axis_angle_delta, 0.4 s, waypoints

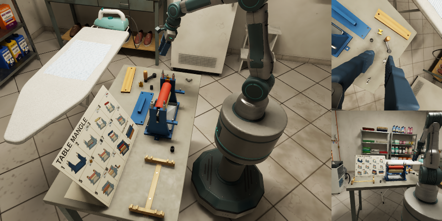R 553 -210 239, 33 -5 -94, 34 -93 16, 32. Base. Camera 320 943 919, 12 -70 -71, -98 -19 2

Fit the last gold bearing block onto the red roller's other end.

position: 3.7 3.2 -5.3; rotation: -0.43 0.31 0.85 30.3
base: 0.0 0.0 0.0
